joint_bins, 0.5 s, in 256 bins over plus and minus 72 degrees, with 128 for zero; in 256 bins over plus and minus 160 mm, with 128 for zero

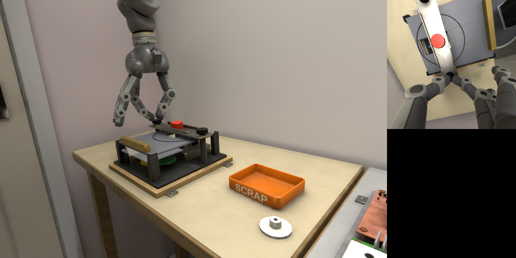R joints 20 23 35 100 -38 74 -147, 584 66 922, 0 -4 -100, -85 53 -2, 2, tips 0 -14 176, 30 99 175, 0 11 178, -30 99 175. Torso joints 625. Camera 138 -383 1028, 79 56 -25, 57 -82 -7

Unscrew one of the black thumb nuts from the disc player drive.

121 127 119 127 132 128 175 22 128 120 129 128 149 114 128 140 131 128 149 114 128
